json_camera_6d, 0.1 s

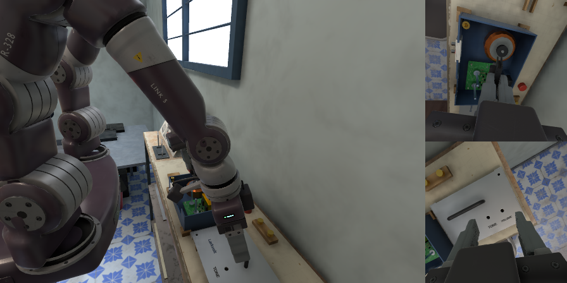R 50 194 417, 26 89 39, 7 38 -92, 61. L -72 76 698, 21 90 38, 88 -34 32, 8. Base. Camera 1336, 5 -93 -38
{"right": {"position": [0.050, 0.194, 0.417], "rotation": [0.964, -0.262, -0.037, 0.069, 0.384, -0.921], "gripper": 0.061}, "left": {"position": [-0.072, 0.076, 0.698], "rotation": [-0.421, -0.266, 0.867, 0.882, -0.342, 0.324], "gripper": 0.008}, "base": [0.000, 0.000, 0.000]}

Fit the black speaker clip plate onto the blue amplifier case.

{"right": {"position": [0.050, 0.194, 0.417], "rotation": [0.964, -0.262, -0.037, 0.069, 0.385, -0.920], "gripper": 0.061}, "left": {"position": [-0.086, 0.104, 0.644], "rotation": [-0.396, -0.339, 0.854, 0.917, -0.206, 0.343], "gripper": 0.000}, "base": [0.000, 0.000, 0.000]}
